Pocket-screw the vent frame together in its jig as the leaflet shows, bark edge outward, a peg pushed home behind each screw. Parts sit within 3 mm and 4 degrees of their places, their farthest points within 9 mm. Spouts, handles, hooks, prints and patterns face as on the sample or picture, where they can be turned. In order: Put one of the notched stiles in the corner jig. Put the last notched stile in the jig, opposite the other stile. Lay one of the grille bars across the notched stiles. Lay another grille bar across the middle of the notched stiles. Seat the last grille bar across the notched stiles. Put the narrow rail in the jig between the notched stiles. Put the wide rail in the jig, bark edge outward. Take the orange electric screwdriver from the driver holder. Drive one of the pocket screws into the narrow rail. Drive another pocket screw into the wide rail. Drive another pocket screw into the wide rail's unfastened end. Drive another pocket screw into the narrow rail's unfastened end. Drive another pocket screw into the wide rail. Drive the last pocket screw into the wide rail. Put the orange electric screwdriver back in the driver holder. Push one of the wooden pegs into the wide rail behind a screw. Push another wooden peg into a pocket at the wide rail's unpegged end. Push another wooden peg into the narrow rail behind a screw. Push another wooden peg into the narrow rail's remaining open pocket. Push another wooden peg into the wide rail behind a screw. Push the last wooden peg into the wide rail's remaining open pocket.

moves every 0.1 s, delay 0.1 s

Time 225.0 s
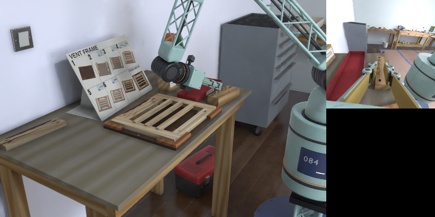C524 R559635622567542561567500426025e551491571

R499512499
R500510500
R500507500
R501503500
hold
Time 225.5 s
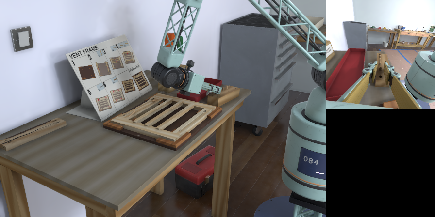C524 R559639622567542561567500426025e548495570

R500500500
hold
R500500500500500500475
R500500500
hold
hold
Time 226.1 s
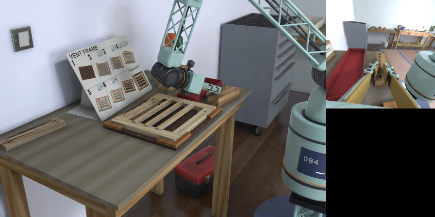C524 R559639622567542561567500426008e548495570

hold
hold
hold
hold
R500487500
R500473500
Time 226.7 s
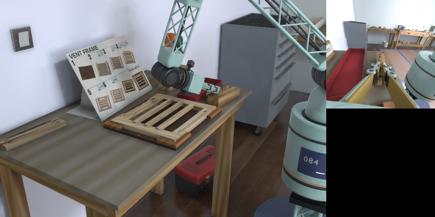C524 R558637622567542561567500426007e549493570

R500464499499500501500
R498464496498500501500
R494467488494499504500
R491473479490498508500
R489481474487497511500
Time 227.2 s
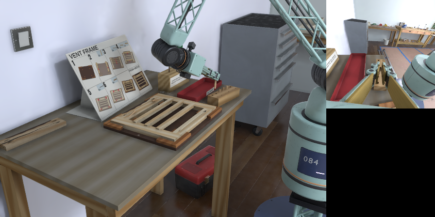C524 R556619617562553558569499428007e569476569

R488490473485497512500
R487498471484497512500
R487503470484498512500
R486507469484498513500
R486509469483498513500
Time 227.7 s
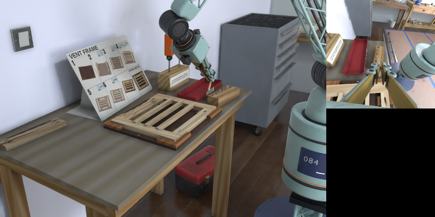C524 R549618602544578544574496433007e589463567

R486510468483497513500
R485511469483497513500
R486510469483498513500
R485510469483498514500
R485510469483498514500
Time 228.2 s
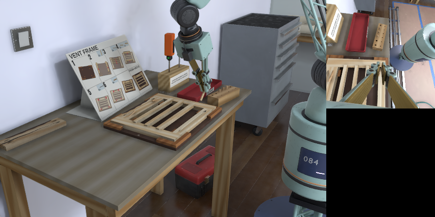C524 R541623585523595523579495439007e602456568

R486511468482497514500
R486511466482497513500
R486512465483497513500
R485516466484497513500
R484519468486498513500
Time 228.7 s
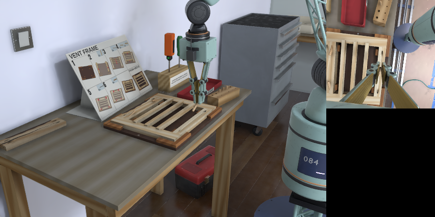C524 R534630566500600496583498445007e608454570

R486519476490499509500
R490517483494500505500
R491513488
R493510490
R496506493
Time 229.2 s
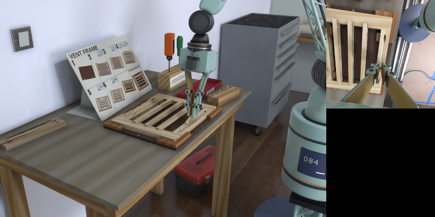C524 R528638557492599487584500445007e601457569

hold
R500500499
hold
hold
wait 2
R498502496
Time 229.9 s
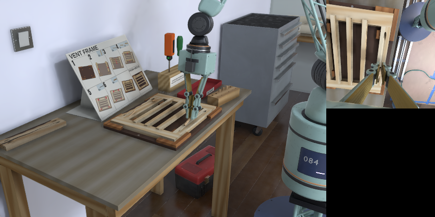C524 R528639556492599487584500445007e601457568

R495503492
R493504489
R492504488
R492504488501500499500
R494503490503500498500
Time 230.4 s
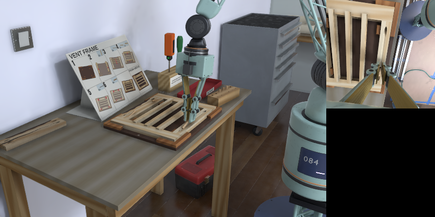C524 R525640551492599488584500445007e596459565

R495502492503500498500
R495502493503500499500
R495503492502500499500
R495503492
R496503493500500499500
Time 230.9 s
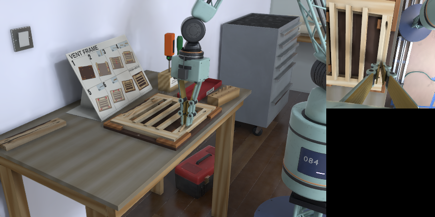C524 R522642547495600493584500445007e593461561

R497502495500500500500
hold
hold
R497503496
R496503495
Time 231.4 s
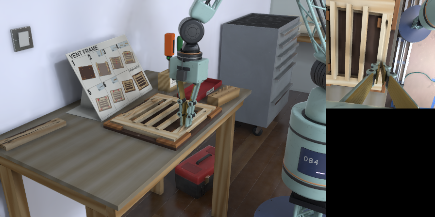C524 R522642546496600494584500445007e593461560

hold
hold
R497503495
hold
hold
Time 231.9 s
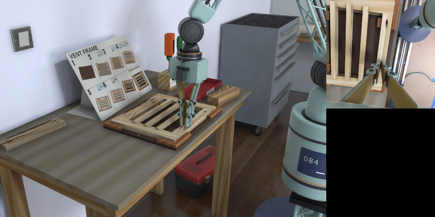C524 R521642546496600494584500445007e592461560

R498502497
R499501499499500500510
R500501499
R500501499
hold
R501499502
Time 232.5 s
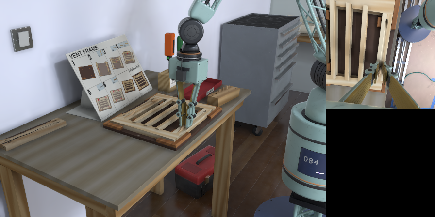C524 R521642546497600494584500445017e592461560

R504497506
R507496511
R508496513
R508496512
R505498508500500500500
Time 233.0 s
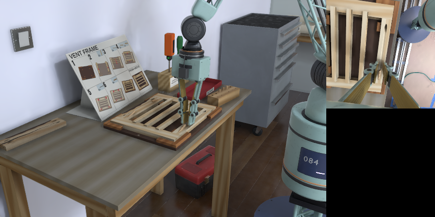C524 R524640550496600493584500445017e596459563

hold
hold
R500500499501500500483
R500500500
R500501500
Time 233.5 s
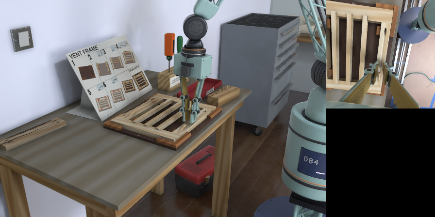C524 R525640552496600494584500445011e597459563

hold
hold
hold
R498501497
R496502494
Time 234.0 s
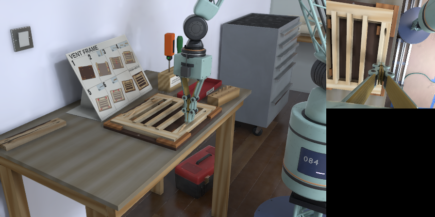C524 R525640551496600494584500445000e596459563

R496503493
R497503494
R496503495
R496503494
R496502494
